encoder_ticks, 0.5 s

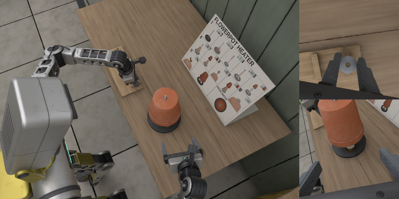R joints 42 38 -25 108 -92 78 -30, 468 -96 198, 21 79 -57, 97 -26 0, 104. L joints 39 62 -42 109 -115 82 16, 456 304 47, 26 -9 -96, -34 -94 0, 29. Torso joints 394. Base. Camera 290 -289 1079, 16 41 -90, 91 -42 -3
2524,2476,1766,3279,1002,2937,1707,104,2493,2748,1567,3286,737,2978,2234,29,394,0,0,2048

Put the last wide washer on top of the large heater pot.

2524,2476,1766,3279,1002,2937,1707,104,2666,2653,1573,3285,818,3152,2170,19,394,0,0,2048
